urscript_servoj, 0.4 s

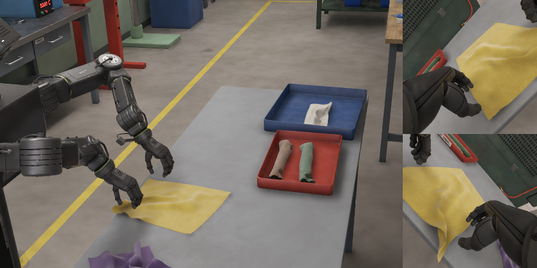R joints 102 11 -114 118 52 -74 109, 427 53 872, 0 0 -100, 98 18 0, 36, tips 12 15 105, 18 64 106, 3 63 105, -11 64 102, -23 66 92. L joints 100 77 -118 133 44 -54 65, 439 260 861, 0 0 -100, -99 13 0, 36, tips 12 -15 104, 17 -63 105, 3 -64 105, -11 -64 102, -23 -65 92. Torso joints 658. Base. Camera 1126 -1219 1757, -30 85 -43, 95 31 -5
servoj([1.7805, 0.1856, -1.9886, 2.0656, 0.9016, -1.2834, 1.9013]) # right
rq_move(142) # right
set_thumb([0.012, 0.015, 0.105]) # right
set_index([0.018, 0.064, 0.106]) # right
set_middle([0.003, 0.063, 0.105]) # right
set_ring([-0.011, 0.064, 0.102]) # right
set_little([-0.023, 0.066, 0.092]) # right
servoj([1.7459, 1.3389, -2.0678, 2.3201, 0.7714, -0.9487, 1.1341]) # left
rq_move(140) # left
set_thumb([0.012, -0.015, 0.104]) # left
set_index([0.017, -0.063, 0.105]) # left
set_middle([0.003, -0.064, 0.105]) # left
set_ring([-0.011, -0.064, 0.102]) # left
set_little([-0.023, -0.065, 0.092]) # left
set_torso([0.658])
set_base([0.000, 0.000, 0.0000])

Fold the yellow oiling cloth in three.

servoj([1.8115, 0.1883, -1.9785, 2.0722, 0.9293, -1.2837, 1.9046]) # right
set_thumb([0.013, 0.015, 0.105]) # right
set_index([0.018, 0.063, 0.106]) # right
set_ring([-0.011, 0.063, 0.102]) # right
servoj([1.7781, 1.3430, -2.0505, 2.3286, 0.8227, -0.9729, 1.1079]) # left
rq_move(139) # left
